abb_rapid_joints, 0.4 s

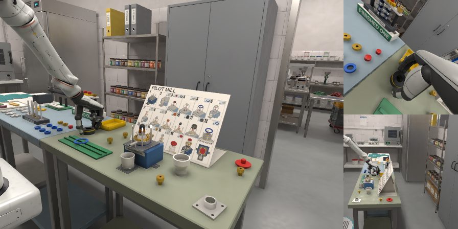R joints -30 14 122 -58 15 64, 566 274 28, 1 0 -100, 98 22 1, 70, tips 22 21 177, 33 112 178, 9 112 178, -15 57 94, -31 56 85. Torso joints 514. Base. Camera 3 -631 371, 80 55 -25, 57 -82 5
MoveAbsJ [-30.5,14.3,121.7,-58.2,15.4,64.2], vmax, fine, tool0;
g_MoveTo 69.6;
Set_thumb [21.8,21.2,176.8];
Set_index [33.5,112.1,178.0];
Set_middle [8.8,112.2,177.8];
Set_ring [-14.6,57.0,94.1];
Set_little [-30.5,55.5,84.9];
Set_torso [513.9];
Set_base [0.0,0.0,0.0];

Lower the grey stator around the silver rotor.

MoveAbsJ [-30.6,14.7,121.9,-60.9,15.0,67.2], vmax, fine, tool0;
g_MoveTo 68.9;
Set_thumb [21.7,21.3,176.8];
Set_index [33.4,112.0,178.5];
Set_middle [8.8,111.2,177.8];
Set_ring [-14.7,57.0,94.0];
Set_little [-30.2,55.5,85.3];
Set_base [0.1,-0.1,0.0];
